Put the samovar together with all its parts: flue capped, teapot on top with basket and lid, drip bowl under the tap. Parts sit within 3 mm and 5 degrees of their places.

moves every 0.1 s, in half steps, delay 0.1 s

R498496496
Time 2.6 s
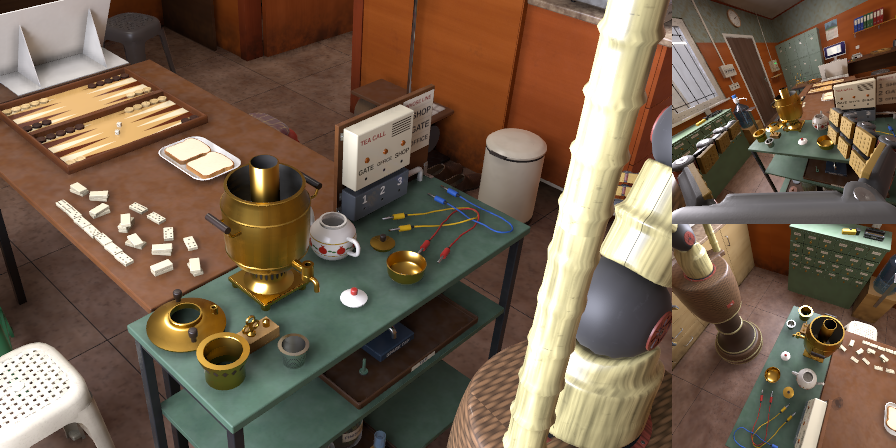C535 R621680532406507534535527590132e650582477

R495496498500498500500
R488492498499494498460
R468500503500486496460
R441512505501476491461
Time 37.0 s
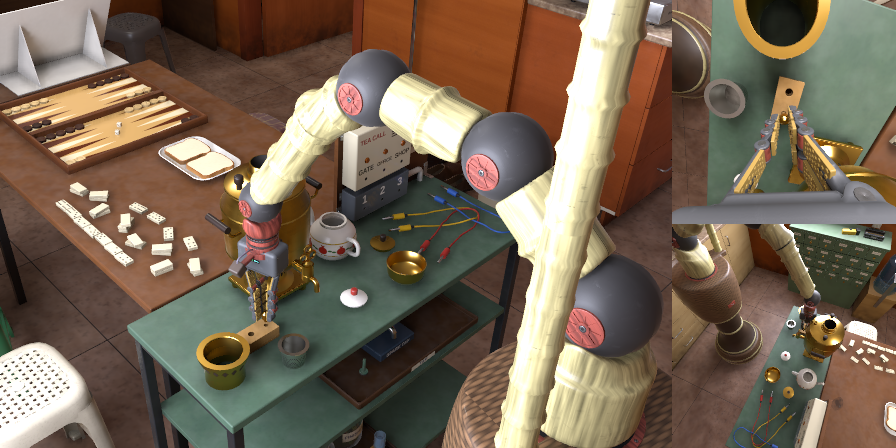C535 R471760544499600501415499552013e522610493

R505384487499516498500
R508382492499516498500
R509382496497514499500
R513382505498514501500
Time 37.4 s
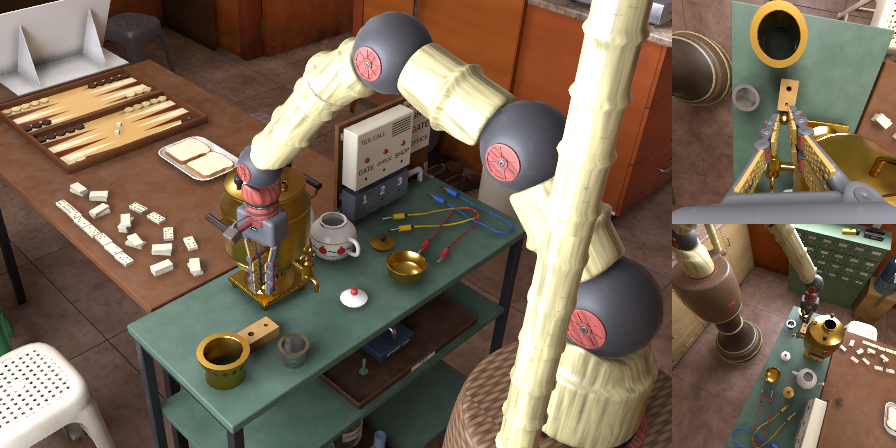C535 R472738542499600502421499561013e528594487

R514384513498516501500
R518386523499516498500
R520388531499514498500
R521394545499514498500
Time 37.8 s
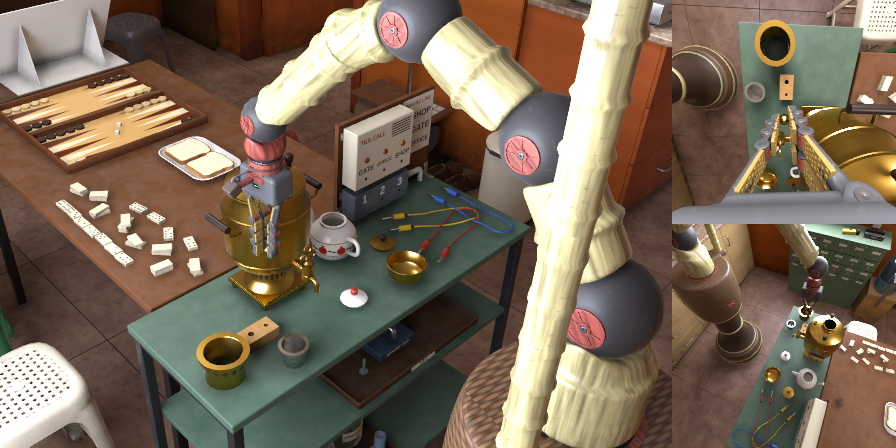C535 R474718544499600501427498568013e534585484

R524400557500514500500
R526412572500512500500
R528424581500512500500
R527444589499512498500
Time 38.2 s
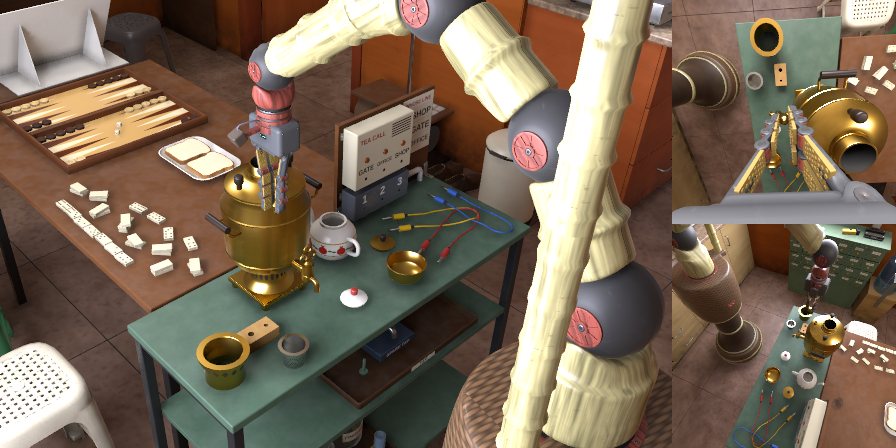C535 R478699555499600501433498574013e540579484

R524460588502512499500
R519480570502510499500
R513490547502506499500
R509496520502504499500
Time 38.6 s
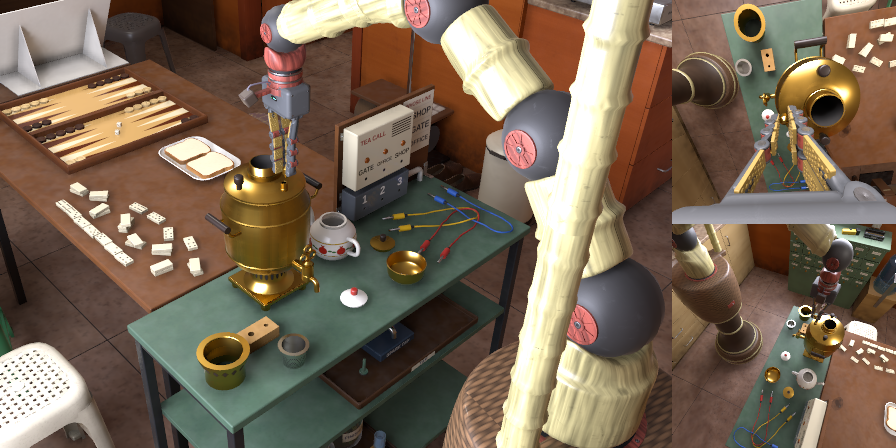C535 R483691572500600501439499579013e542583492

R504496505
hold
hold
hold
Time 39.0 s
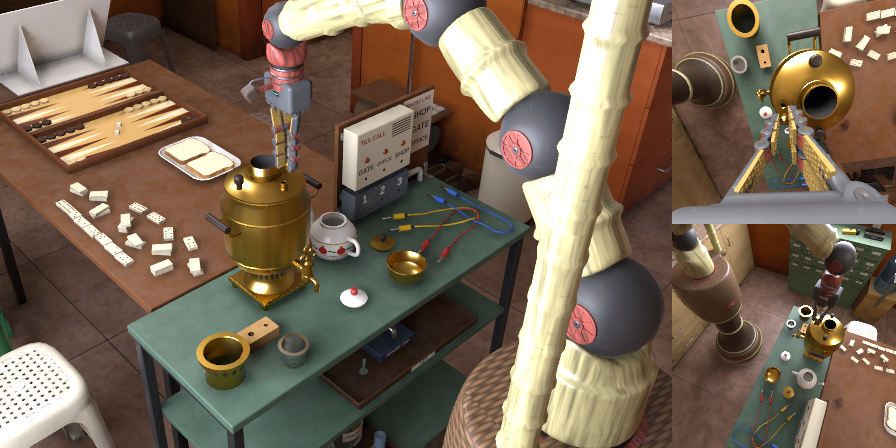C535 R483690575501600502441499581013e542584493

R496506495
R492512491
R488518488
R494518492
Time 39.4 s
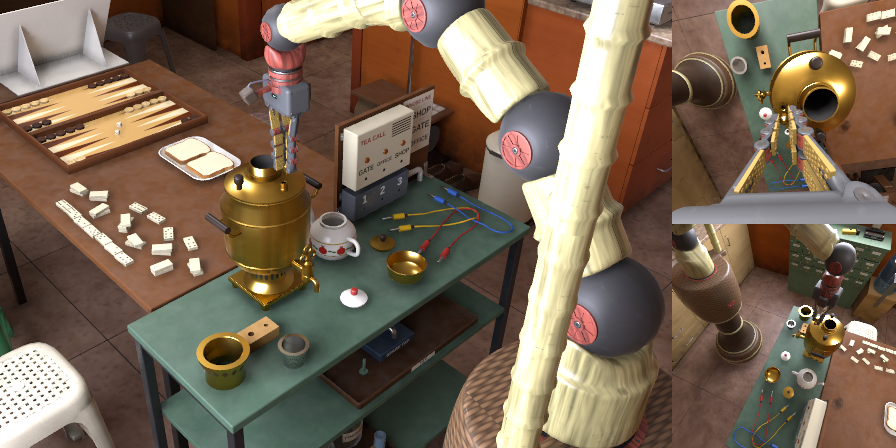C535 R482692574501600502441499581013e541585493

R498516496
R504514498
R504512498
R504516500
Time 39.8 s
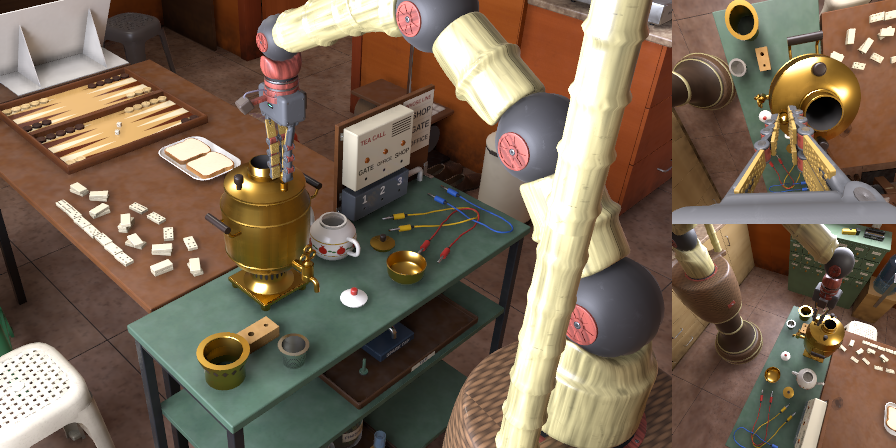C535 R481696573501600502441499580013e540586494

hold
R504508498
hold
hold
R504510498
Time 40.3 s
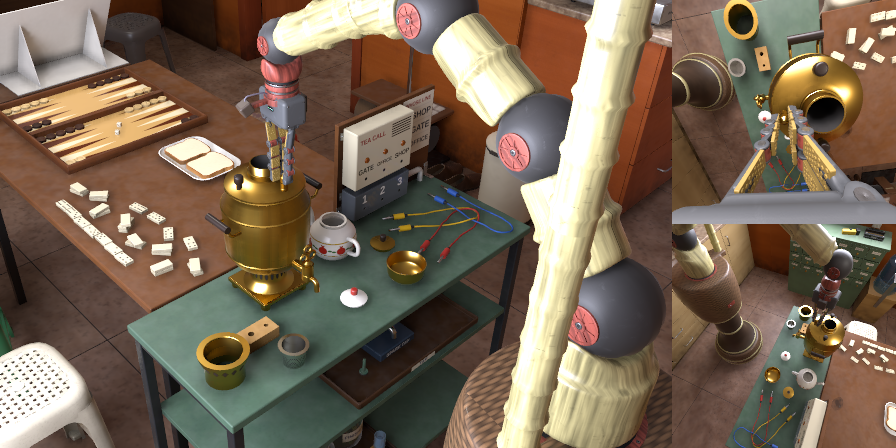C535 R481697573500600502441499580013e539587494

R504514498
hold
hold
R504512498500500500512
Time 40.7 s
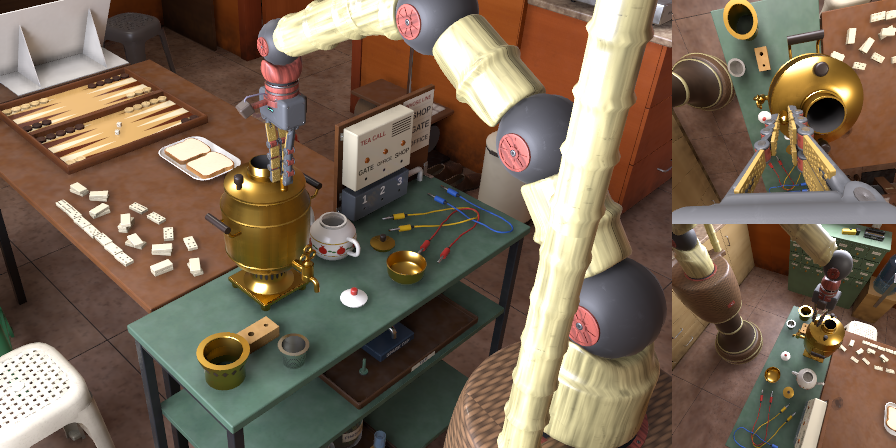C535 R481698573500600502441499580013e539588494

hold
hold
hold
hold
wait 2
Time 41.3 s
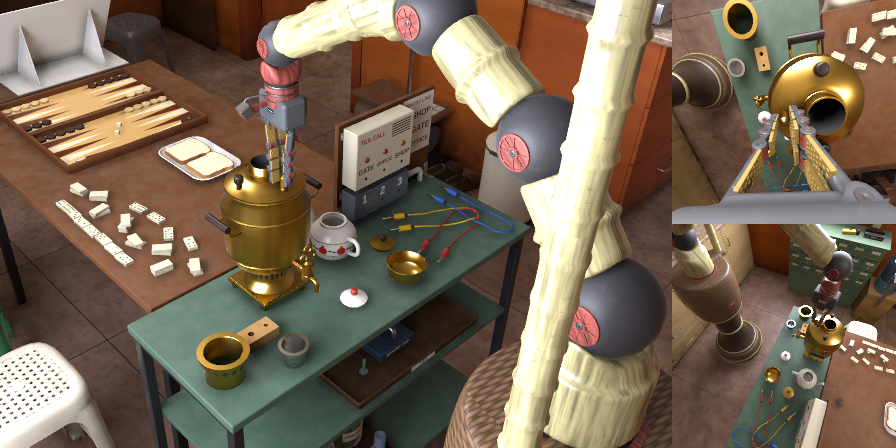C535 R481699573501600502441499580024e539588495

R506496498
hold
hold
hold
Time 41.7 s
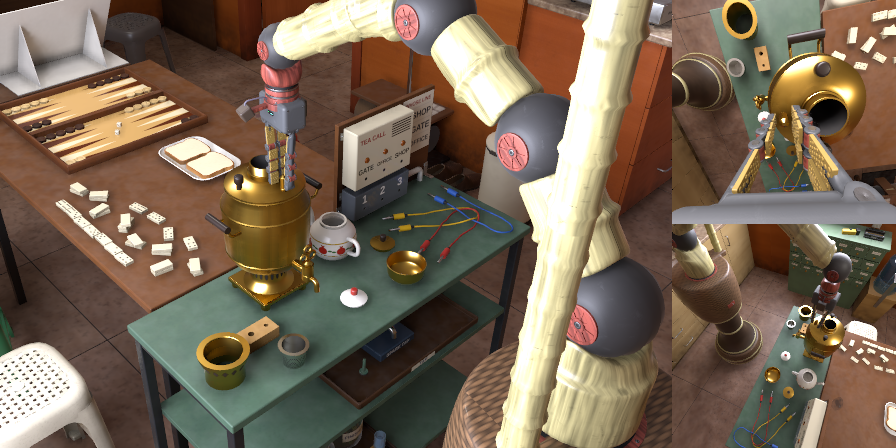C535 R481700573500600502441499580026e539588494

R504476498
R506456499
R513438505497502503500
R524440511494504507509
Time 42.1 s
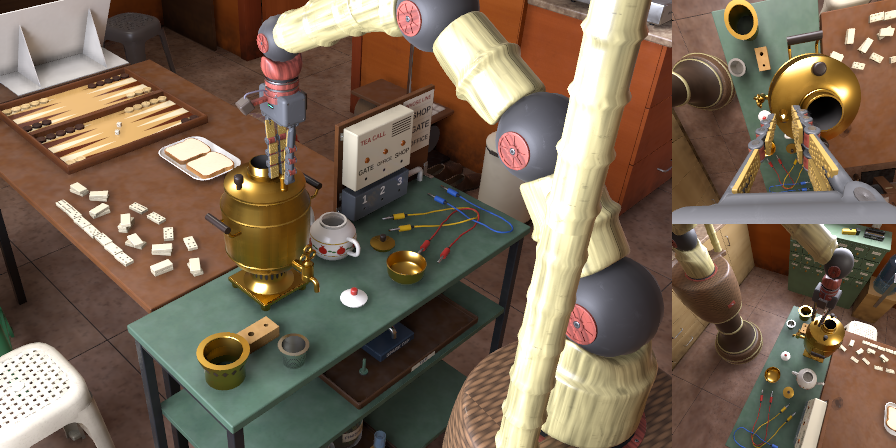C535 R481695573500600502441499580026e540586494

R547460528492508512500
R568492543491514515500
R584528554489522515500
R583550558490528517500
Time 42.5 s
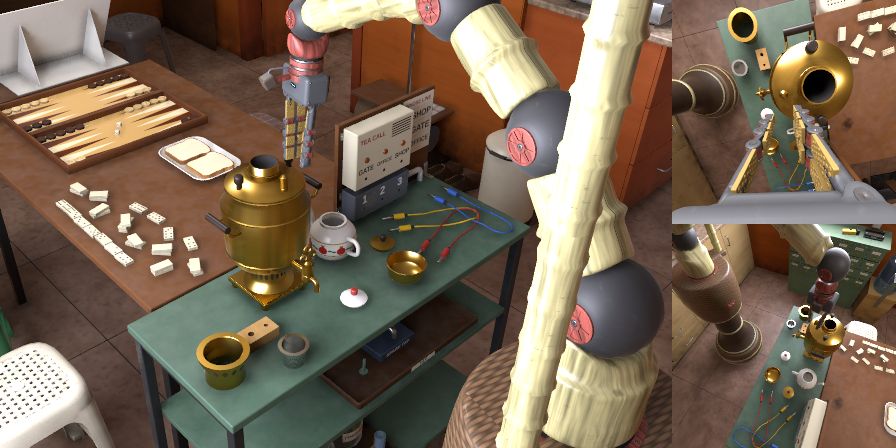C535 R493690581491599496449499586035e549584498

R580568555490532517500
R575574553493534518500
R571580548494534518500
R568582547496536517500
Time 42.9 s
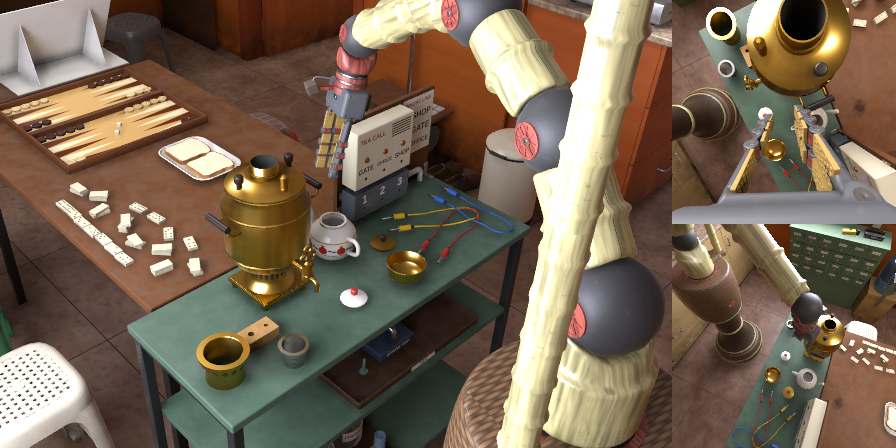C535 R508706592477597493469500595034e559592508

R563586547497536519500
R563590545497538519500
R561590546499538518500
R560590544501536517500
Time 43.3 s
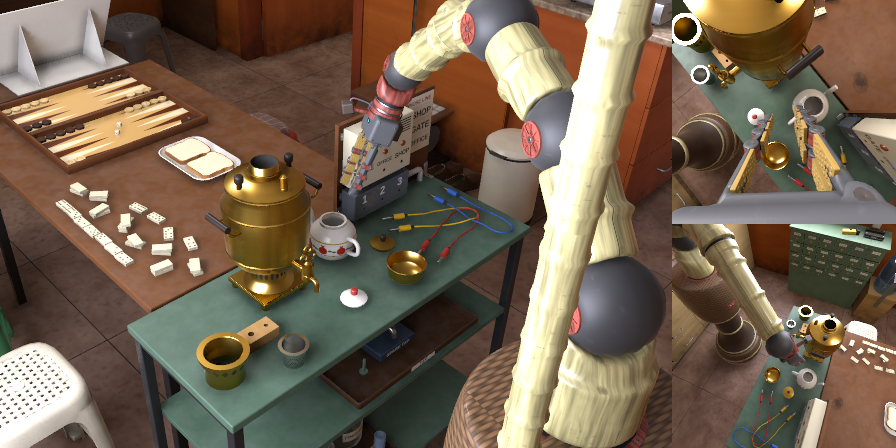C535 R519722601465594497491500600034e565599515

R560590544503536518500
R562590543503536518500
R562590543505534517500
R559588542504534516500
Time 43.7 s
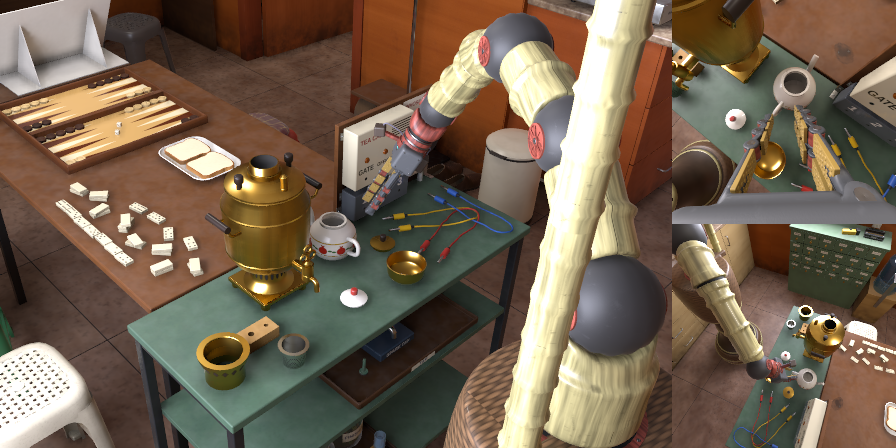C535 R533743611453588509518500598034e577615524

R558586540506532515500
R556580539506530515500
R546566532507524512500
R532546523506518508500
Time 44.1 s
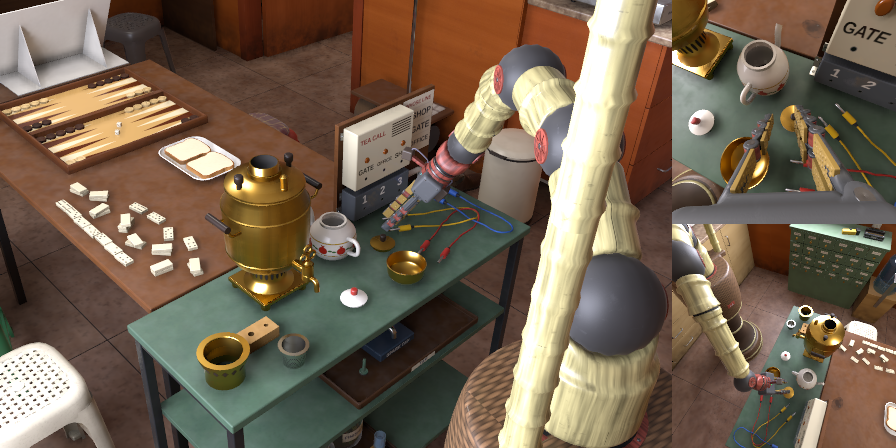C535 R544760619447582521538501593035e585629529

R514522512504510505500
Re498512512
R498496496502502499500
hold
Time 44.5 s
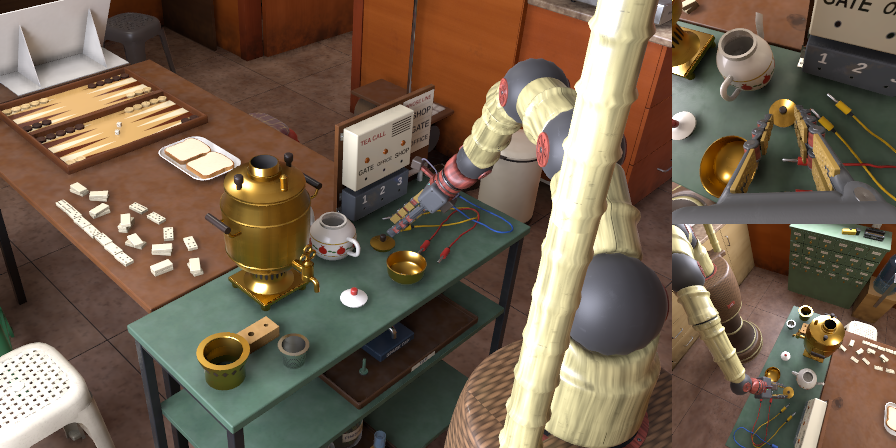C535 R546763621447581524542500591035e586632530

hold
R491508499
R484520504
R478530505
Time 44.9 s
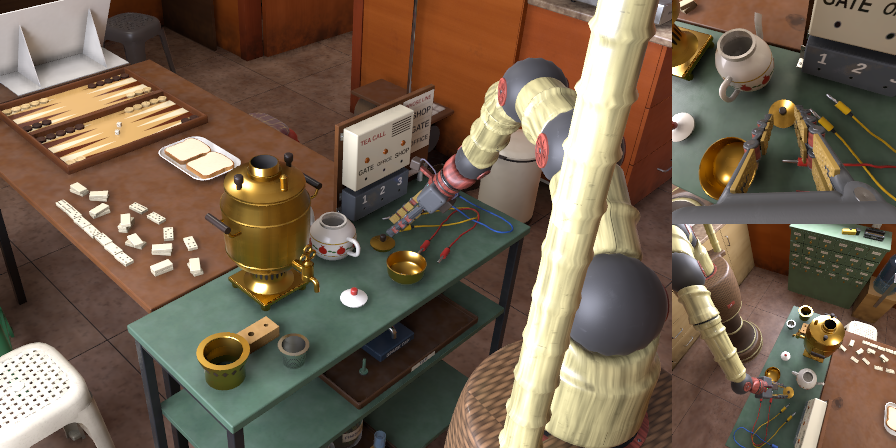C535 R544765622447581525542500591035e585634530

R477528508
R478524505
R483520505
R489512500
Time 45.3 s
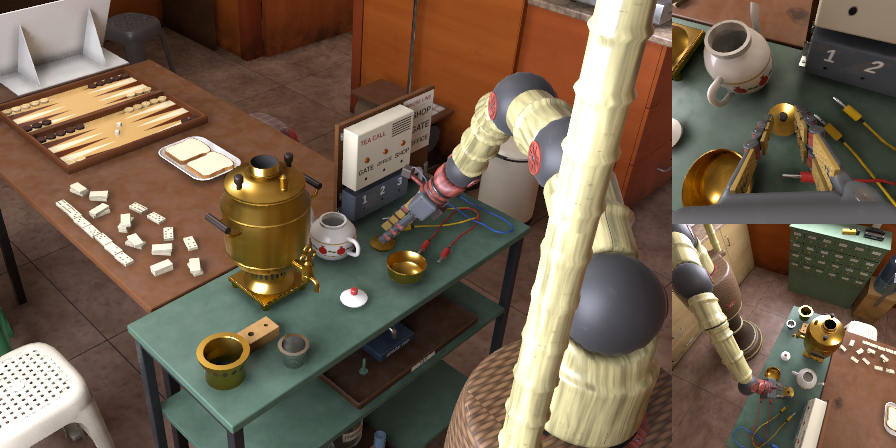C535 R541770624447581525542500591035e583639532

R497502499
hold
R500498496500500500472
hold
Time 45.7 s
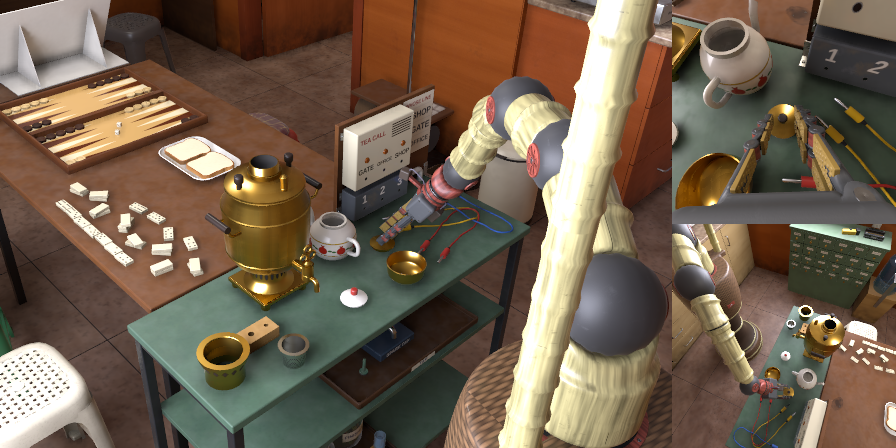C535 R540771624447581525542500591035e583641532

hold
hold
hold
hold
hold
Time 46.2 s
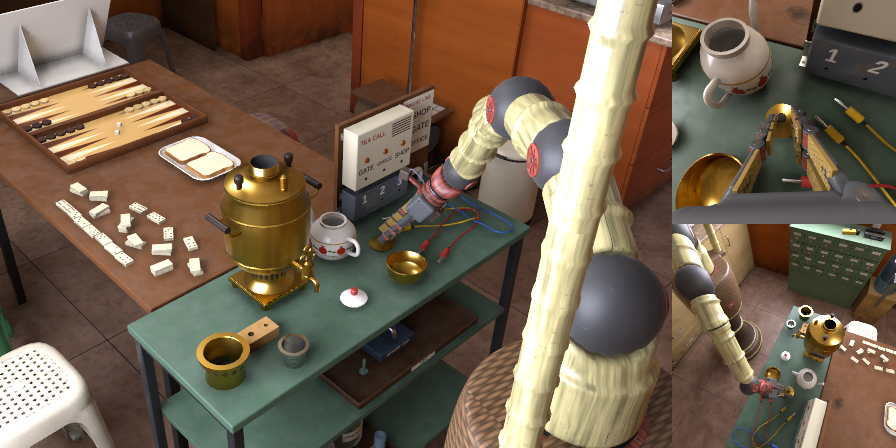C535 R540771624447581525542500591015e583641532

hold
hold
hold
hold
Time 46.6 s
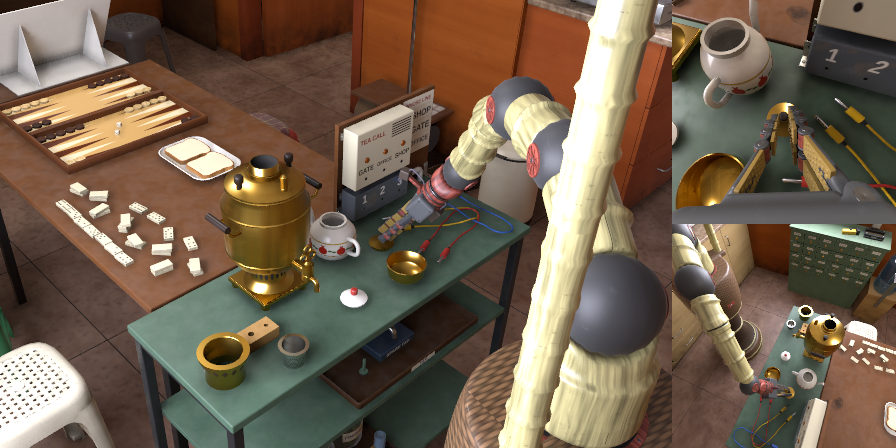C535 R540771624447581525542500591014e583641532

hold
R499480498
R498456496
R492424492500498500500
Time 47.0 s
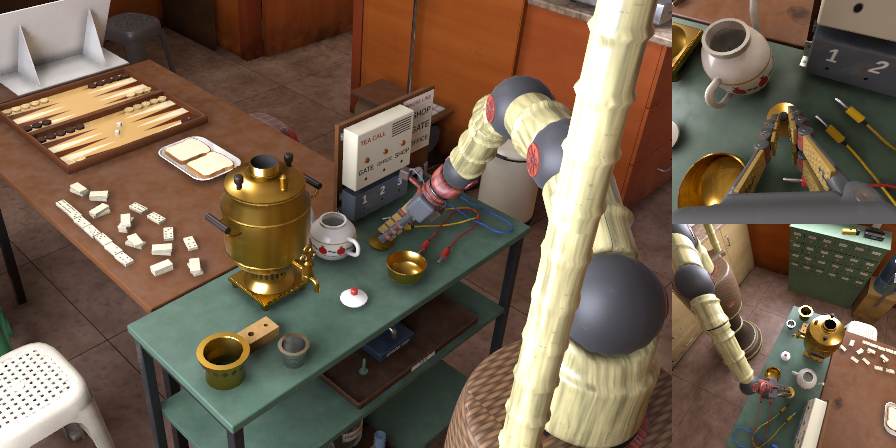C535 R540770624447581525542500591014e583641532

R484404483500496500500
R472394475500492500500
R463392468500492500500
R456394462500490500500
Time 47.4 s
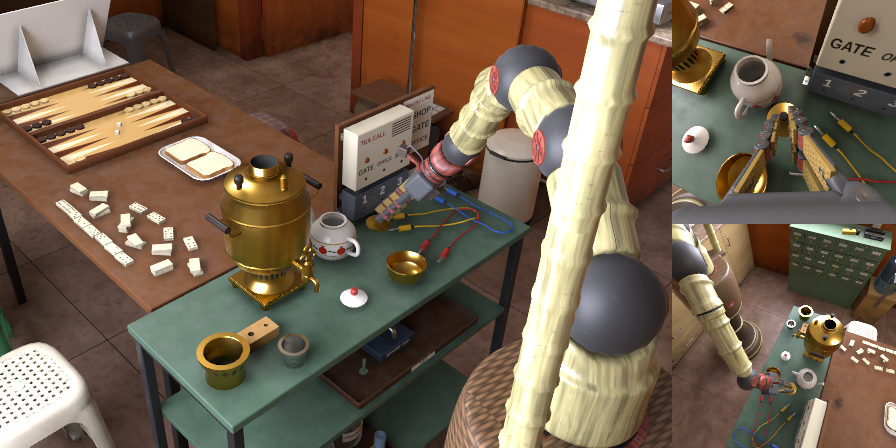C535 R536752621446581524540499592014e581626528

R453394461500490500500
R452396459498490501500
R449398457498490501500
R449398457500490500500
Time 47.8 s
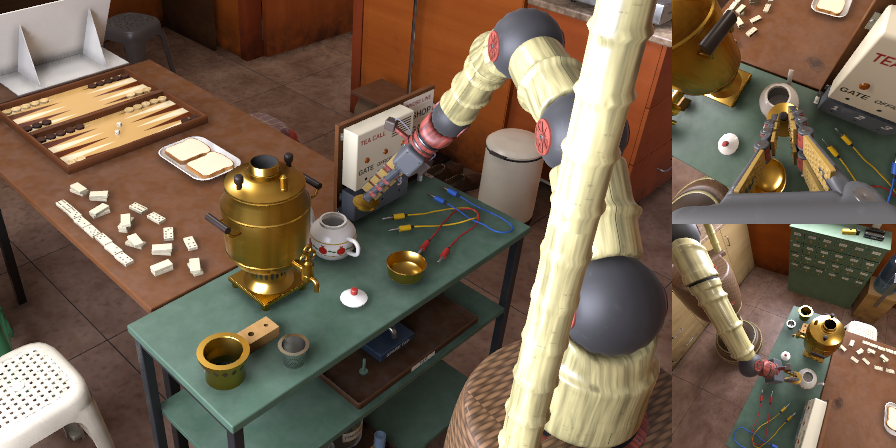C535 R527732613445581521534499594014e578609521

R449398457500490500500
R451396456500490500500
R450398454498490501500
R448400455498490501500
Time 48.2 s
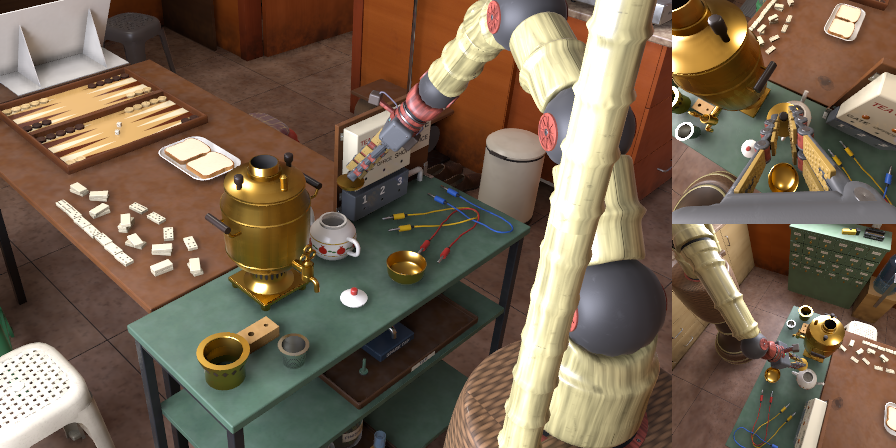C535 R516711604444581517528499596014e573591510

R446402455498492501500
R442402455500492500500
R440406452500492500500
R432418448500492500500
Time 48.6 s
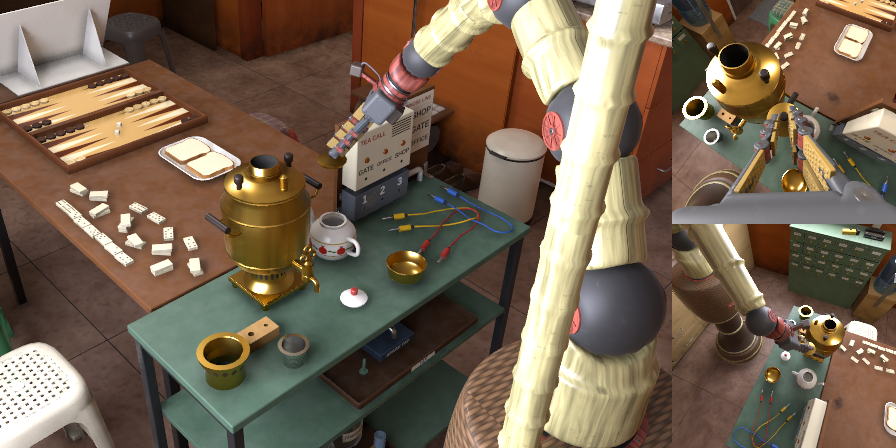C535 R507694596443581514523499597014e571582502

R423432448
R415454447500496500500
R413474448
R428490459498496501500
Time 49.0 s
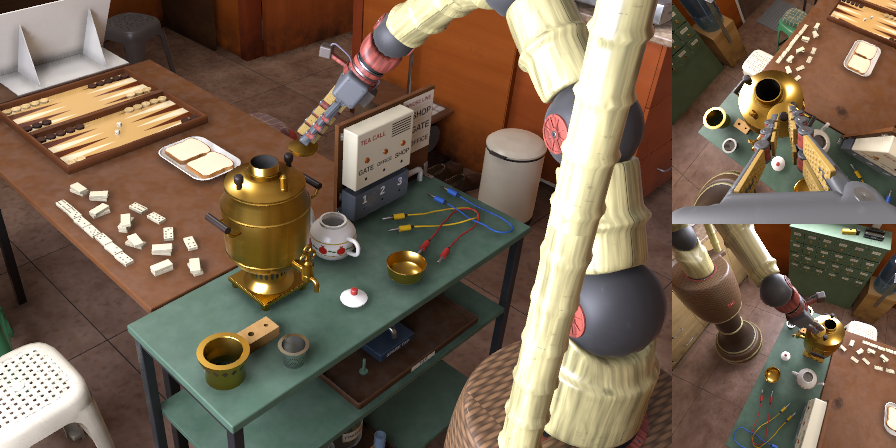C535 R489683585443582513520499598014e563574492

R449496472
R477498486
R495498493501500502500
hold
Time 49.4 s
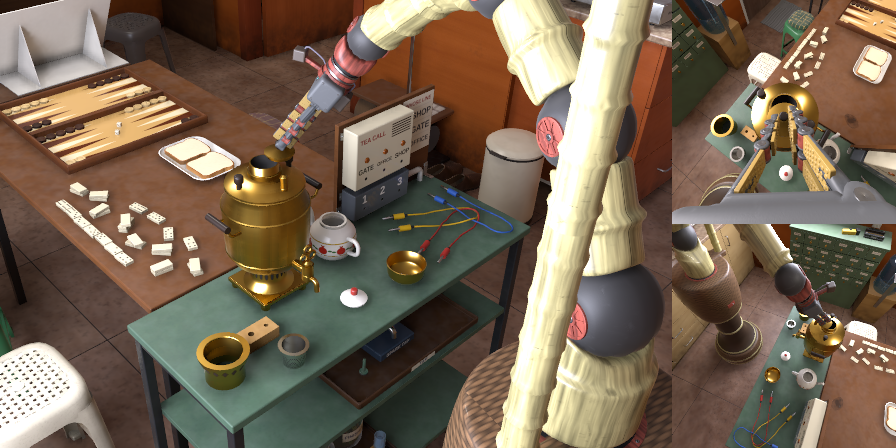C535 R481683581443582511519500598014e560574491

hold
hold
R488500503
R474506505
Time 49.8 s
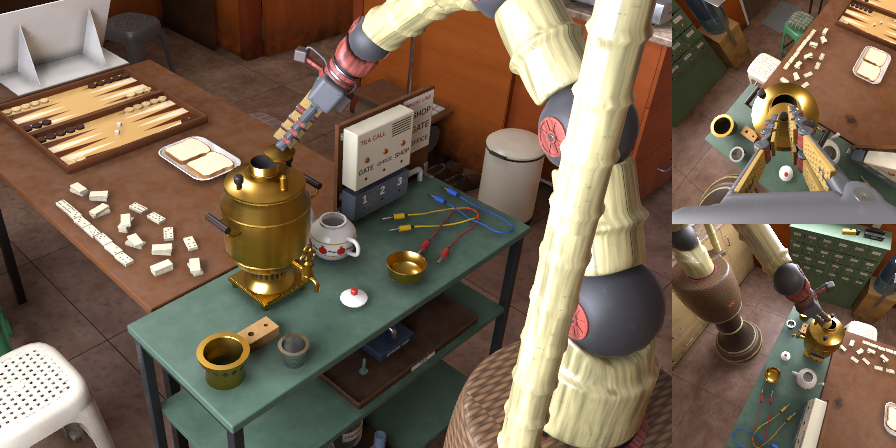C535 R481683581443581512519499598014e560574491

R466510506
R467512505
R476512506
R486516502
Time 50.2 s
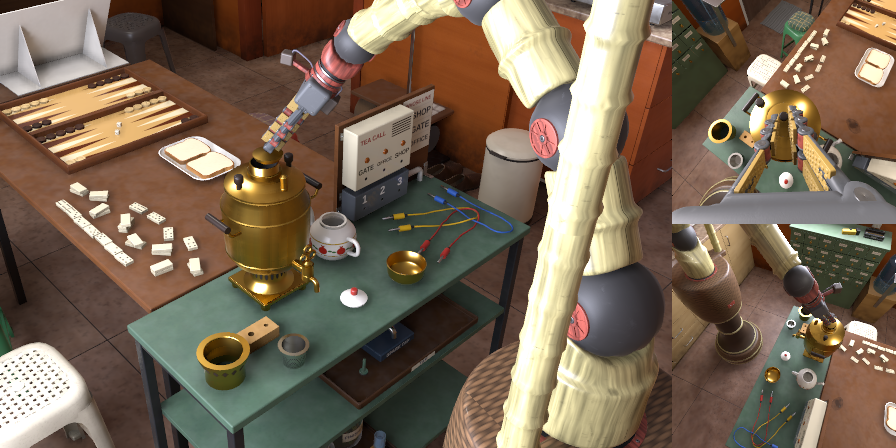C535 R474686583443582511519499598014e556578493

R496518500
R501516497
R504510498
hold
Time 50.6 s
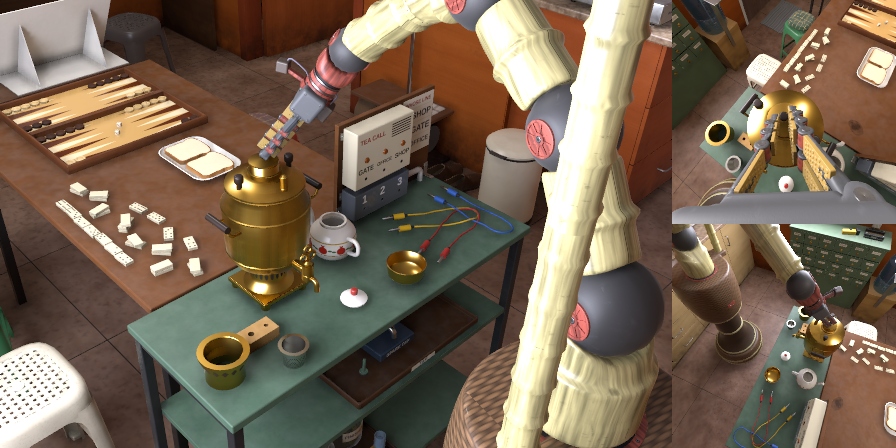C535 R473690583443581512519499598014e555579494

hold
R504498500
R504498500500500500514
hold
hold
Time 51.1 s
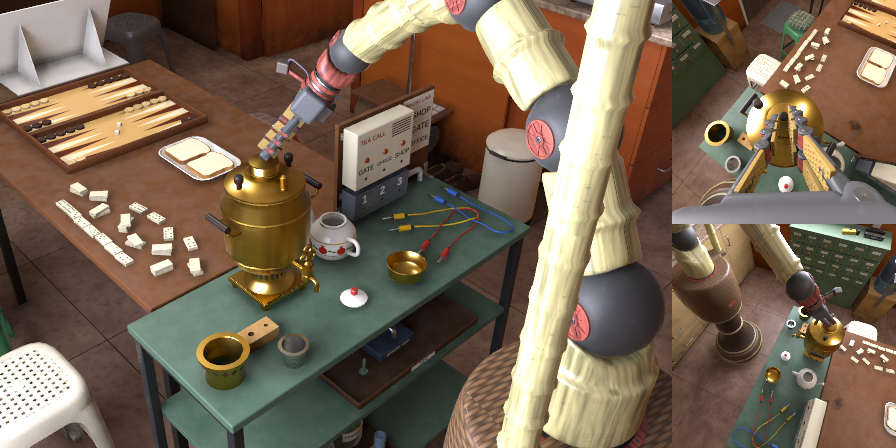C535 R473690583443581512519499598014e555580495

R504498498
hold
hold
hold
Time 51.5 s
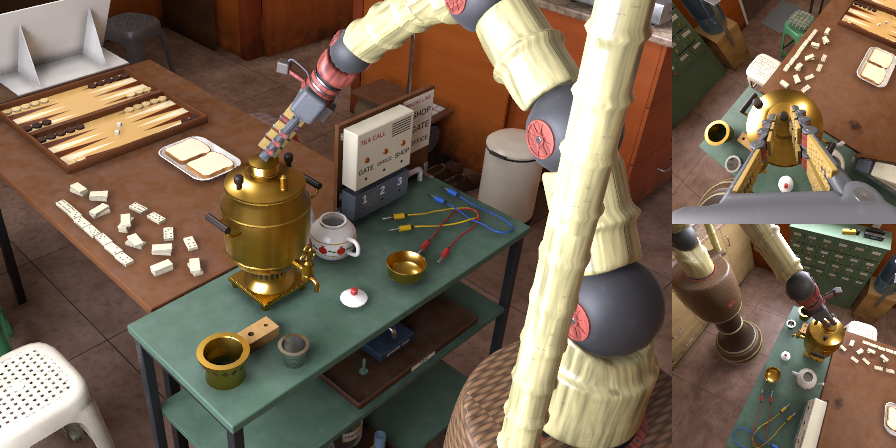C535 R473690583443581512519499598027e555580495

hold
hold
hold
R514484496
R523470492
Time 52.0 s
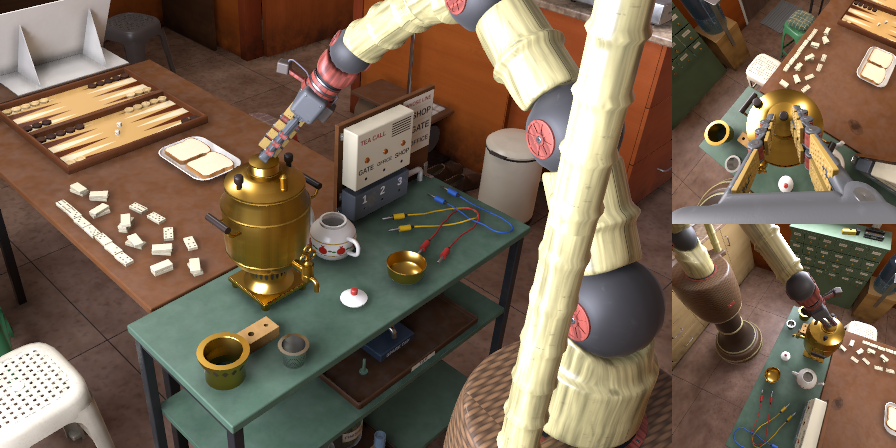C535 R473690583443581512519499598027e555580495

R524464485501498502500
R519470468500494504540
R510482441501490506540
R501492415501488508540
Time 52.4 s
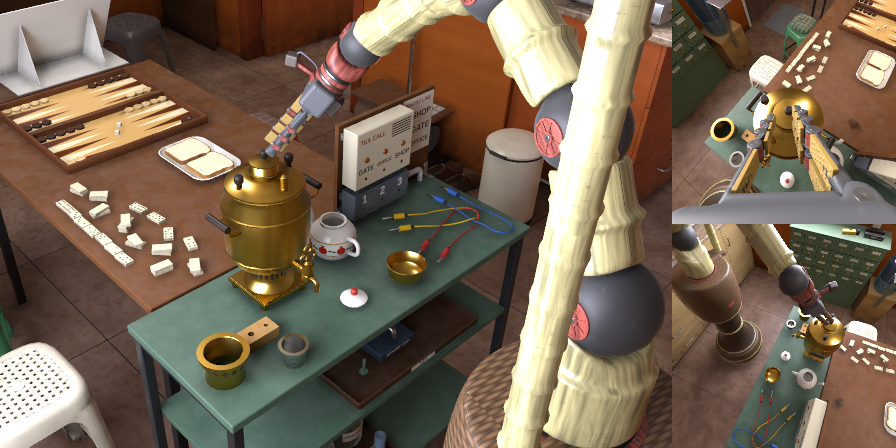C535 R477684579441580510517499599028e558576491

R491506397501484508540
R486518391500484511540
R485534393500484511540
R485548398500486511540
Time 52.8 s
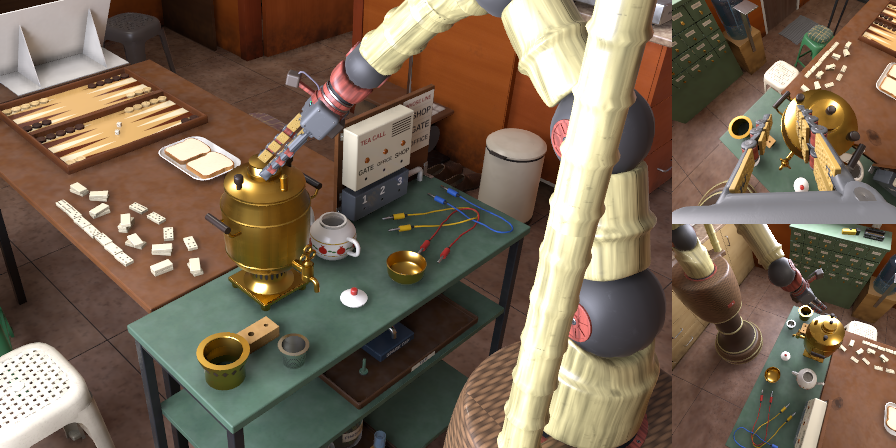C535 R475687559435576505507499600043e560571483

R482560408499486509540
R484572417497488508540
R485582428499492507540
R486590436498494505540e466548523
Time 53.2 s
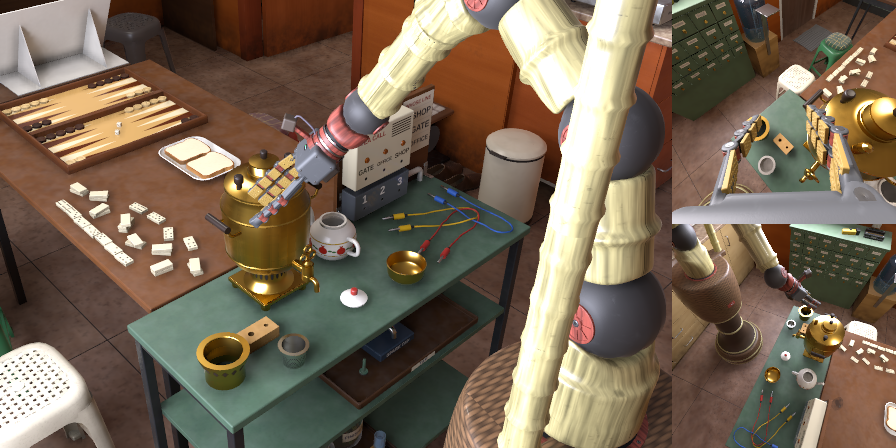C535 R471700541431572499498499600078e558573480

R488592442500496504540e459552526
R488596446499498503537
R490600450
R490600452501500502500
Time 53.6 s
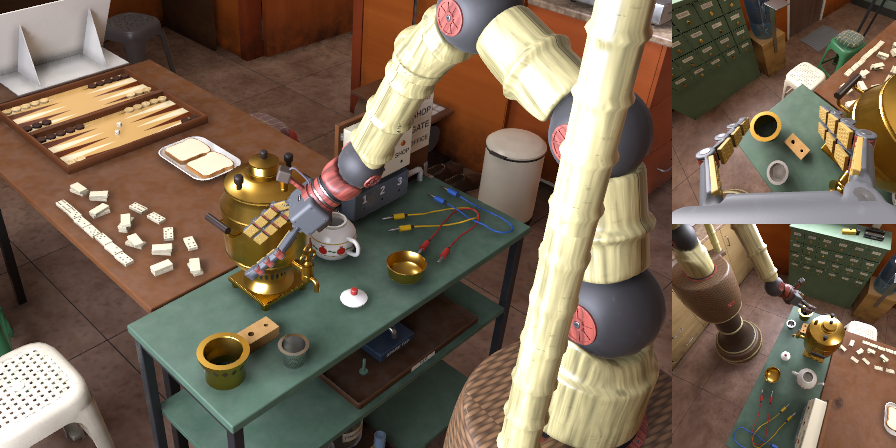C535 R467722529429570497496500600118e549586484

R492600456
R492600456
R491596458
R494590459500502500500
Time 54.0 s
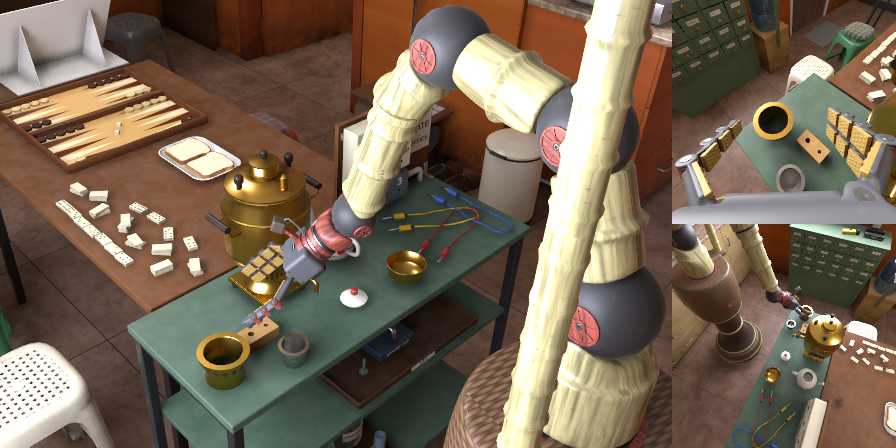C535 R464740521429570497495500600128e544596486

R495572467
R496550476501502502500
R497522488
R502506495
